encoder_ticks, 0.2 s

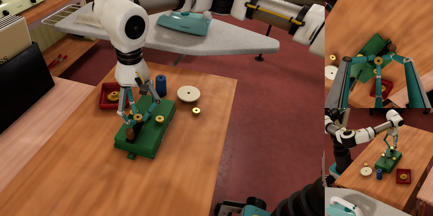R joints 104 17 -88 83 -85 94 -136, 556 47 108, 0 0 -100, 93 36 0, 21, tips 0 -17 198, 14 8 198, -15 8 198. Torso joints 243. Camera 286 424 598, 32 -64 -70, -90 -44 -1
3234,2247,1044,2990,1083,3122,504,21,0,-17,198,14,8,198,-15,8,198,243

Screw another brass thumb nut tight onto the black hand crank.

3234,2250,1045,2994,1084,3123,517,7,0,-3,194,-1,-4,192,1,-5,191,243
